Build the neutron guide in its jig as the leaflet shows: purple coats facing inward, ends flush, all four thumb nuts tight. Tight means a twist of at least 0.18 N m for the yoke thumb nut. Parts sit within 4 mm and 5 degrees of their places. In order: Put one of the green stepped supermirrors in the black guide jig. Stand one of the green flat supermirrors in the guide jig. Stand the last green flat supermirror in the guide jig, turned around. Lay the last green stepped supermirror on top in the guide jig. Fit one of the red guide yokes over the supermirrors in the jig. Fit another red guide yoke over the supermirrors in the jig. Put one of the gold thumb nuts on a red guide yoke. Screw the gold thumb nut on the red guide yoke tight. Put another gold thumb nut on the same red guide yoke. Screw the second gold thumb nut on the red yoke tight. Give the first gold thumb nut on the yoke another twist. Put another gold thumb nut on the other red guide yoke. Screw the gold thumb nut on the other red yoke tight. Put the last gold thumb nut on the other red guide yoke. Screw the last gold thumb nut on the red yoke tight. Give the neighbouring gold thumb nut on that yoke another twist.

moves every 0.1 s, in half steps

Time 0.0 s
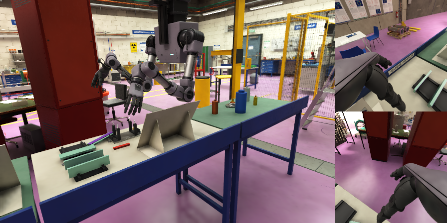C516 R372554613480589459428515568096t515488623i526605624m505606625r484606622l460602603e456563637 L448569497457590492471495596096t515512623i526395624m505394625r484394622l460398603e528566554

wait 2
Rr501490501l500498501
Rr504458494l505476507
Rr505437467l511447495
Rr503450447l512440467
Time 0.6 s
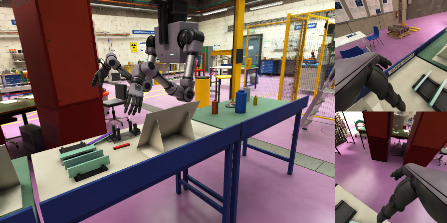C516 R372554613480589459428515568096t515488623i526605624m505606625r488561613l466573609e456563637 L448569497457590492471495596096t515512623i526395624m505394625r484394622l460398603e528566554

Rr501479458l507463454
Rr500498478l501491467
Rr500500492l499502485
Rr500500496l500501494
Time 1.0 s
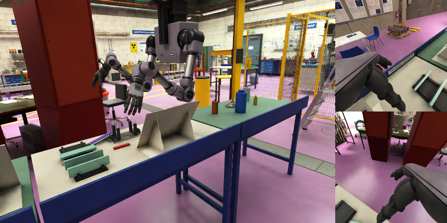C516 R372554613480589459428515568096t515488623i526605624m505606625r489540568l473538563e456563637 L448569497457590492471495596096t515512623i526395624m505394625r484394622l460398603e528566554

L500500498
L504502492496496502500
L509504482492488504500
L517506473486482508500
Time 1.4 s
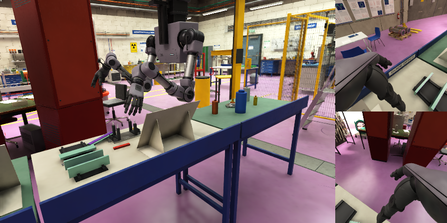C516 R372554613480589459428515568096t515488623i526605624m505606625r489540566l473537560e456563637 L449569495456589488468497595096t515512623i526395624m505394625r484394622l460398603e529566555

L523506461478476511500
L534506453471472515500
L540502449463470519500
L548496446455470521500
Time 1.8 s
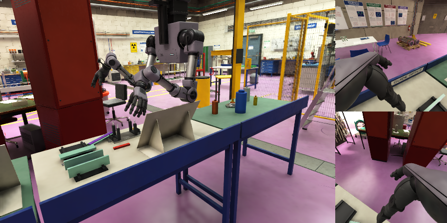C516 R372554613480589459428515568096t515488623i526605624m505606625r489540566l473537560e456563637 L455570485452580463451510586096t515512623i526395624m505394625r484394622l460398603e534568558

L552488448449474522500
L553480458443480524500
L551468470437490528500
L541442479431504530500
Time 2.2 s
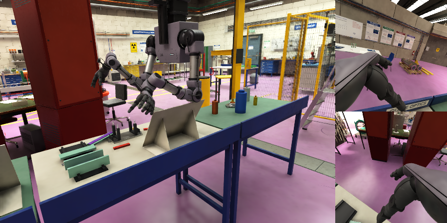C516 R372553613480589459428515568096t515488623i526605624m505606625r489540566l473537560e456563637 L465564474447550431436530571096t515512623i526395624m505394625r484394622l460398603e544569565

L522404487425522534500
L500378502425538532500
L481374525427556528500
L470392551437568516500
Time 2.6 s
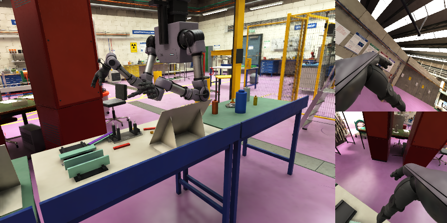C516 R372554613480589459428515568096t515488623i526605624m505606625r489540566l473537560e456563637 L465540474425500434443551564096t515512623i526395624m505394625r484394622l460398603e555569564

L464422573450578504500
L461454583464580489500
L463490583479578475500e549484478
L473516579491572464500e549482478
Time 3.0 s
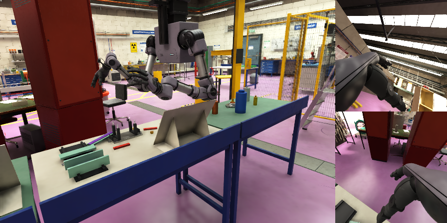C516 R372553613480589459428515568096t515488623i526605624m505606625r489540566l473537560e456563637 L456530491402493484484571568096t515512623i526395624m505394625r484394622l460398603e566566559

L484542570504562452500
L496556554512548446500
L509566538516534442500
L521570525518520443500
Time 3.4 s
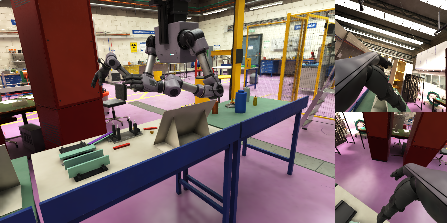C516 R372553613480589459428515568096t515488623i526605624m505606625r489540566l473537560e456563637 L455542504406528520534563570096t515512623i526395624m505394625r484394622l460398603e575562555

L530566511520510447500
L534560499518502451500
L534550493515494456500
L532540491513490464500
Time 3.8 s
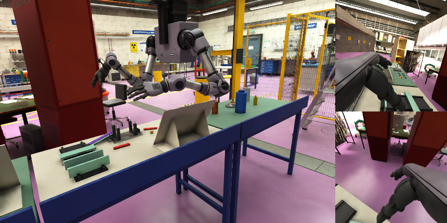C516 R372554613480589459428515568096t515488623i526605624m505606625r489540566l473537560e456563637 L462555505422555528554538575096t515512623i526395624m505394625r484394622l460398603e582558551

L528532489509490472500
L524522489507490478500
L516512493504492486500
hold
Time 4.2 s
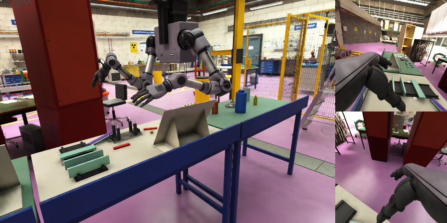C516 R372554613480589459428515568096t515488623i526605624m505606625r489540566l473537560e456563637 L468560503429566526553525581096t515512623i526395624m505394625r484394622l460398603e584557550

L502502498500500498500
hold
hold
hold
R500496500 L500496500
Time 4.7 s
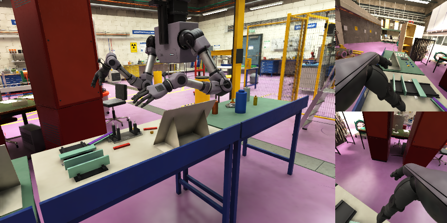C516 R372554613480589459428515568096t515488623i526605624m505606625r489540566l473537560e456563637 L468561503430566526553524581096t515512623i526395624m505394625r484394622l460398603e584556549

R500484500e500484500 L500484500e498486502
R500468500e500466500 L500468500e498468504
R500452500e500454500 L498452500e498456502
R500446500e494452496 L500446500e500452494
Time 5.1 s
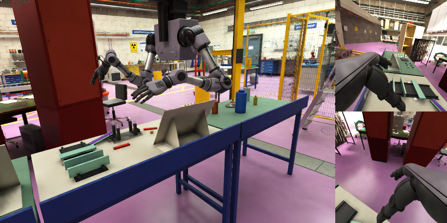C516 R372547613480589459428515568096t515488623i526605624m505606625r489540566l473537560e455557637 L468555503430566526553524581096t515512623i526395624m505394625r484394622l460398603e584551549

R500448500e494454496 L500448500e502454494
R500454500e498456500 L500456500e500456500
R500460500e502458502 L500460500e500458502
R500456500e500456500 L500456500e500456500
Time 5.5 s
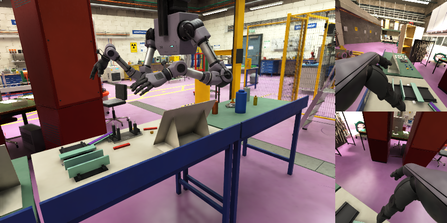C516 R372537613480589459428515568096t515488623i526605624m505606625r489540566l473537560e455548636 L468545503430566526553524581096t515512623i526395624m505394625r484394622l460398603e584542548

R500462500e504458502 L500462500e500458504
R500474500e508466506 L500476500e498466510
hold
hold
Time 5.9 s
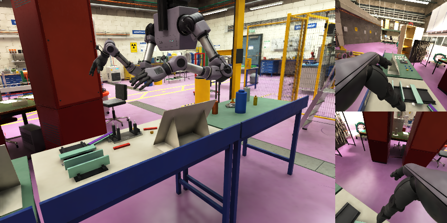C516 R372532613480589459428515568096t515488623i526605624m505606625r489540566l473537560e456541637 L468539503430566526553524581096t515512623i526395624m505394625r484394622l460398603e584535550

hold
hold
hold
R500500500 B501502500
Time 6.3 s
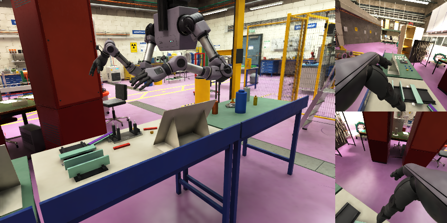C516 R372532613480589459428515568096t515488623i526605624m505606625r489540566l473537560e456541637 L468539503430566526553524581096t515512623i526395624m505394625r484394622l460398603e584535550

B505507500
B510516500
B517526500
B522535501
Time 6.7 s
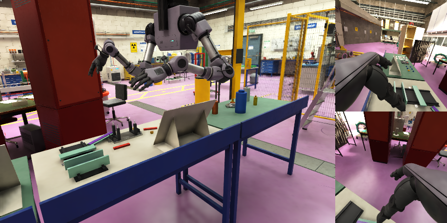C516 R373532605480589459428515568096t515488623i526605624m505606625r489540566l473537560e456541630 L468540495430566526553524581096t515512623i526395624m505394625r484394622l460398603e585535543

B528543501
B532550501
B535555501
B536557501
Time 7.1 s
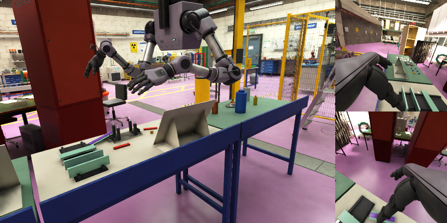C516 R375532580480589459428515568096t515488623i526605624m505606625r489540566l473537560e458541607 L471539470430566526553524581096t515512623i526395624m505394625r484394622l460398603e587535520

B538560501
L500498498 B538560500
B537558500
B537557501
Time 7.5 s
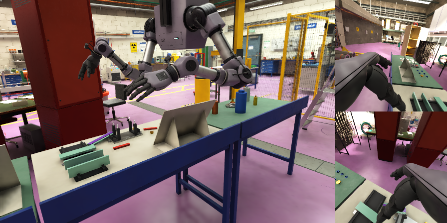C516 R377532550480589459428515568096t515488623i526605624m505606625r489540566l473537560e461541578 L474539441430566526553524581096t515512623i526395624m505394625r484394622l460398603e589535491

B534552501
B530546501
B525539500
B520532501
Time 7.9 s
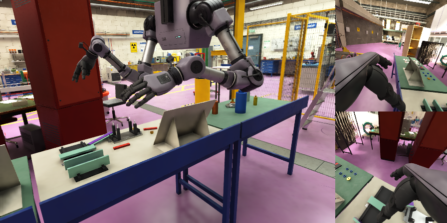C516 R379532528480589459428515567096t515488623i526605624m505606625r489540566l473537560e463541555 L476539419430566526553524581096t515512623i526395624m505394625r484394622l460398603e591535468

B515524500
B509514500
hold
hold
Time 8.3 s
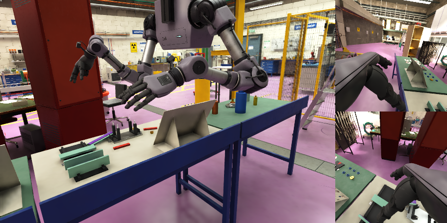C516 R380532522480589459428515567096t515488623i526605624m505606625r489540566l473537560e463541547 L476539413430566526553524581096t515512623i526395624m505394625r484394622l460398603e592535460

hold
hold
hold
R500516510502498498500t500501500i500499500m500499500
R499536520506498496500t500504501i500496501m500495500
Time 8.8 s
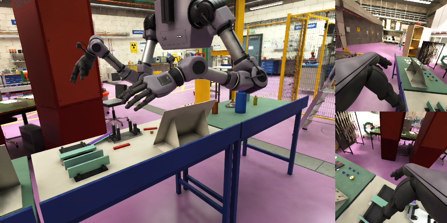C516 R380533523481589459427515567096t515488623i526605625m505606625r489540566l473537560e463542548 L476539413430566526553524581096t515512623i526395624m505394625r484394622l460398603e592535461

R501562534510496494500t500507501i499493501m500492500
R501584544512496494500t500509501i499491501m500490500
R502598552514494492500t500510500i499490500m500490500
R502598552514494492500t500511500i499490500m500490500
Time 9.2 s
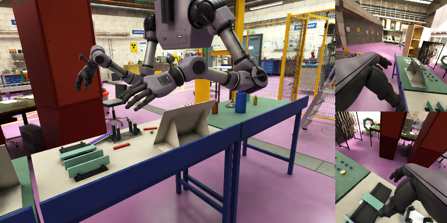C516 R380549532486593466426513566081t515498624i525594626m505595625r489540566l473537560e467546562 L476539413430566526553524581096t515512623i526395624m505394625r484394622l460398603e592535460

R500600554514494492500t500504501i500499500m500498500
R500600554516494493500t500517500i500493500m500491499r500500498l500500498
R502602554516494493500t500504500i500498500m500498500r500500499l500500499
R502600552514492492500t500501499i500497499m500497500
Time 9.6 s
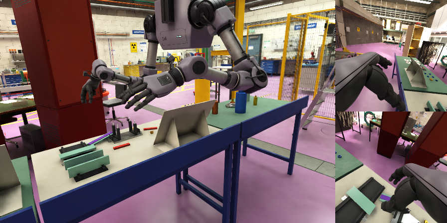C516 R381570543493597476424510564059t515512625i524587626m505586625r489540565l473537559e471547576 L476539413430566526553524581096t515512623i526395624m505394625r484394622l460398603e592535460

R502600552514492492500r500500501l500500501
R500602554516494493500
R502602552516494493500
R502602552516494493500
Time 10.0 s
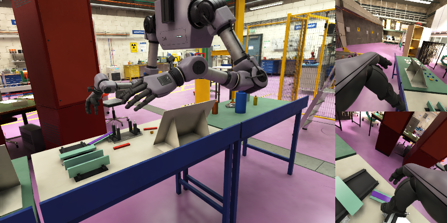C516 R381591554500599486421508561064t515508624i524587625m505587625r489540566l473537560e473547585 L476539413430566526553524581096t515512623i526395624m505394625r484394622l460398603e592535460

R502600552516494495500
R500602552516494495500
R502598550516494495500
R501588544514494494500
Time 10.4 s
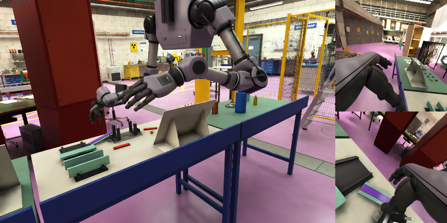C516 R382612565505600498419505558064t515508624i524587625m505587625r489540566l473537560e473546587 L476539413430566526553524581096t515512623i526395624m505394625r484394622l460398603e592535460

R501572534510494494500
R501548524508496496500
R502524512
hold
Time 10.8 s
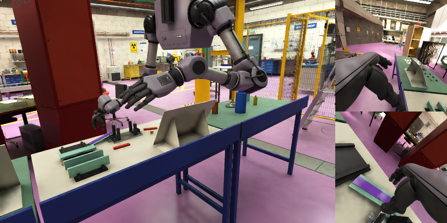C516 R382623571508600504417505556064t515508624i524587625m505587625r489540566l473537560e471546586 L476539413430566526553524581096t515512623i526395624m505394625r484394622l460398603e592535460

hold
hold
R498514500
R498532500
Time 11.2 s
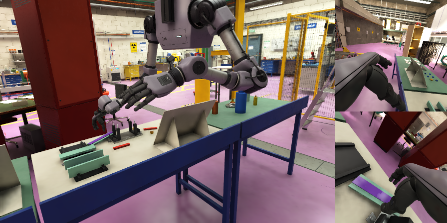C516 R382625571508600504417504556064t515508624i524587625m505587625r489540566l473537560e470546585 L476539413430566526553524581096t515512623i526395624m505394625r484394622l460398603e592535460

R496550500500500502500
R496558500
R496556502
R498542500
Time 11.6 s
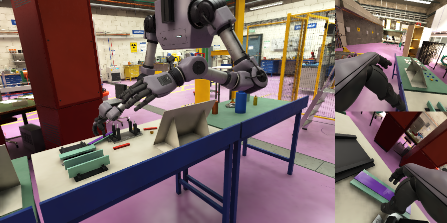C516 R381636571507600504417504556064t515508624i524587625m505587625r489540566l473537560e466546580 L476539413430566526553524581096t515512623i526395624m505394625r484394622l460398603e592535461

R500532500
R500526500
R500516500
R500506500
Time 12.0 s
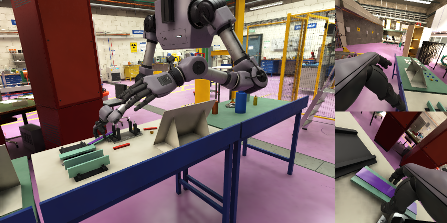C516 R381640571507600504417504556064t515508624i524587625m505587625r489540566l473537560e463546576 L476539413430566526553524581096t515512623i526395624m505394625r484394622l460398603e592535460

hold
Rt500503500i500497500m500498500
Rt500506500i499494500m500495500
Ri499494500m500495500
Rt500505500i499494500m500495500
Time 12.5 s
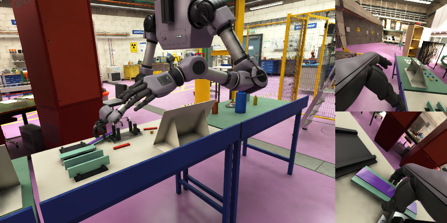C516 R381640571507600504417504556054t515512624i524581625m505582625r489540566l473537560e463546576 L476539413430566526553524581096t515512623i526395624m505394625r484394622l460398603e592535460

Rt500499500i500495500m500495500
Rt500499500i500500501m500495500
Rt500507500i500497500m500498500
Rt501523497i499491499m500493498r500500498l500500498
Rt503536492i499484497m500486496r500500497
Rt503538490i499482497m500483495r500500497l500500497
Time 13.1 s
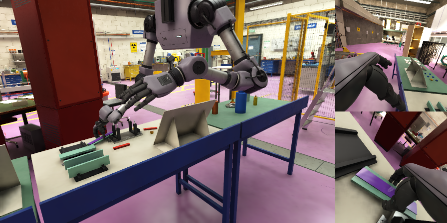C516 R381640571507600504417504556050t515514624i523579625m505579625r489540564l473537558e463546576 L476539413430566526553524581096t515512623i526395624m505394625r484394622l460398603e592535460

Rt504538489i498480496m500481495r500500497
Ri498479496r500500497l500500498
Rr500500497l500500498
Rr500500497l500500498
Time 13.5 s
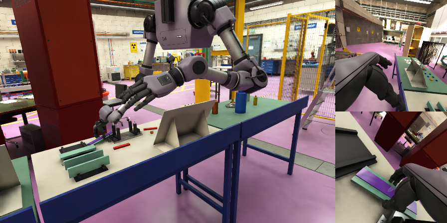C516 R381640571507600504417504556049t515515624i523579625m505579625r489540561l473537555e463546576 L476539413430566526553524581096t515512623i526395624m505394625r484394622l460398603e592535460

hold
R500498500r500501497l500501498
R500484500
R500464500
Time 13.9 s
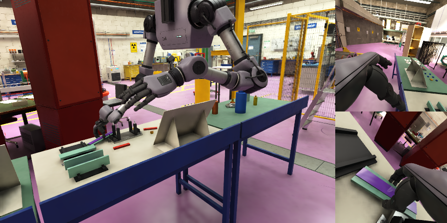C516 R381639571507600504417504556049t515515624i523579625m505579625r488541557l473538553e464546577 L476539413430566526553524581096t515512623i526395624m505394625r484394622l460398603e592535460

R498434502m500481494r500501499l500501498
R498410502
R498394500
R502390500r500501499l500501499
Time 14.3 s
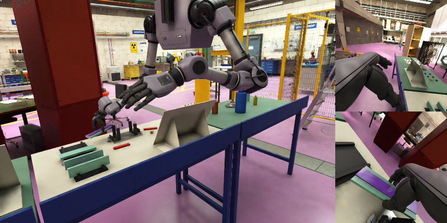C516 R381623571506600504417503556049t515515624i523579625m505579625r488542556l472539551e470546586 L476539413430566526553524581096t515512623i526395624m505394625r484394622l460398603e592535460

R516398505500504500500
R536410513500508502500
R565444524498516504500
R589480531498524504500
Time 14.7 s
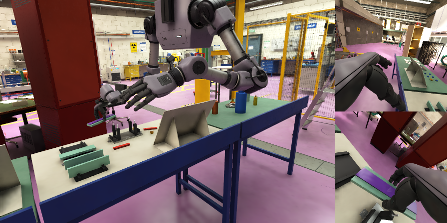C516 R388606573505600503420502560049t515515624i523579625m505579625r488543555l472540551e478545595 L476539413430566526553524581096t515512623i526395624m505394625r484394622l460398603e592535460

R605502533498528504500
R603506533498526506500
R599506533498526506500
R587504531498522504500
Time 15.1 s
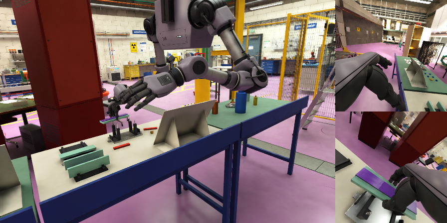C516 R409607580501600500433500574049t515515624i523579625m505579625r488543555l472540551e496543601 L476539413430566526553524581096t515512623i526395624m505394625r484394622l460398603e592535460

R565502522498518504500
R548502516500512502500
R522500507500506502500
hold
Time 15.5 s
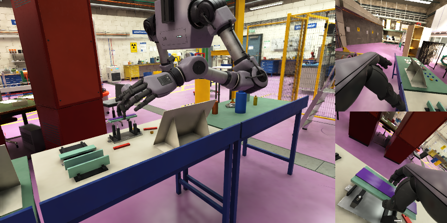C516 R420607583499600500440500580049t515515624i523579625m505579625r488543555l472540551e505541603 L476539413430566526553524581096t515512623i526395624m505394625r484394622l460398603e592535460

hold
hold
R504516500500500496500
R508536502500498496500
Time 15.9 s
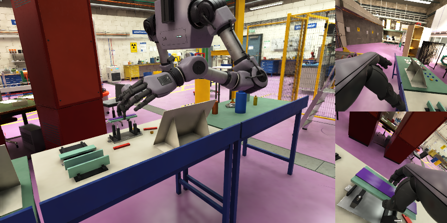C516 R420608584499600500440500580049t515515624i523579625m505579625r488543555l472540551e505541602 L476539413430566526553524581096t515512623i526395624m505394625r484394622l460398603e592535460

R506550500
R502554500
R498544500
R500536500
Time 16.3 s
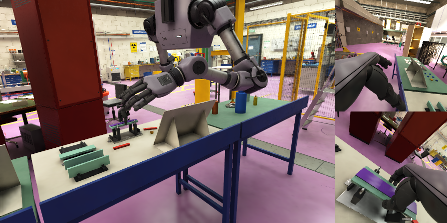C516 R421619584500600500440501580049t515515624i523579625m505579625r488543555l472540551e504542600 L476539413430566526553524581096t515512623i526395624m505394625r484394622l460398603e592535460

R500538500t505538489
R500544500
R500550500
R502548500
